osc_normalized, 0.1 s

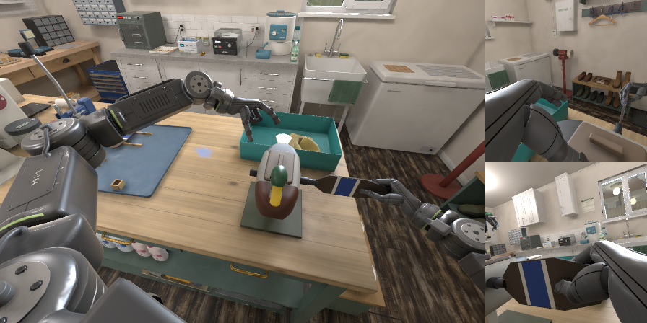R 577 -106 1060, -1 90 -44, 88 22 42, 0, tips 15 38 103, 18 49 105, 4 44 105, -10 40 102, -23 43 92. L 559 191 1182, -14 -66 -74, -90 40 -19, 81, tips 13 9 103, 20 -88 104, 6 -89 105, -8 -33 55, -18 -33 50. Base. Head 27 42. Camera 129 38 1477, 66 33 -68, 45 -89 0

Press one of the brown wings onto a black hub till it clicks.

[0.000, 0.012, 0.012, -0.016, 0.007, -0.001, 1.00, 0.000, 0.000, 0.000, 0.000, 0.000, 0.000, 0.000, 0.000, 0.000, 0.000, 0.000, 0.000, 0.000, 0.000, 0.000, 0.000, 0.000, 0.000, 0.000, 0.000, 0.000, -1.00, 0.000, 0.000, 0.000, 0.000, 0.000, 0.000, 0.000, 0.000, 0.000, 0.000, 0.000, 0.000, 0.000, 0.000, 0.000, 0.000, 0.000, 0.000, 0.000, 0.000]
